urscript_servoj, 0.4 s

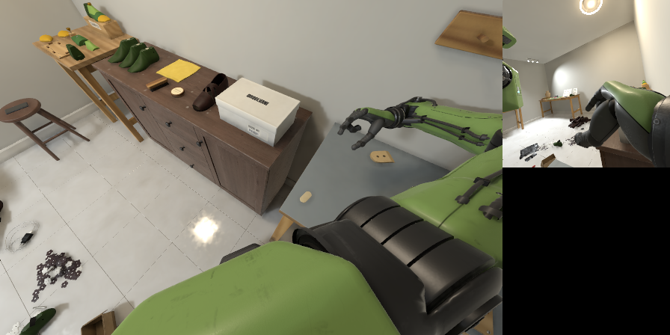R joints -29 88 68 100 106, 318 -422 203, -27 83 -48, 68 52 52, 32, tips 15 15 124, 15 79 125, 6 44 74, -10 40 66. Torso joints 639. Base. Head -22 58. Camera 114 -26 580, 49 -20 -85, -38 -93 0
servoj([-0.5093, 1.5426, 1.1913, 1.7440, 1.8517])
rq_move(170)
set_thumb([0.015, 0.015, 0.124])
set_index([0.015, 0.079, 0.125])
set_middle([0.006, 0.044, 0.074])
set_ring([-0.010, 0.040, 0.066])
set_torso([0.639])
set_base([0.000, 0.000, 0.0000])
set_head([-0.3846, 1.0117])

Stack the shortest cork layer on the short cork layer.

servoj([-0.5713, 1.5648, 0.9937, 1.6413, 1.9528])
rq_move(171)
set_ring([-0.010, 0.040, 0.067])
set_base([0.000, 0.000, 0.0003])
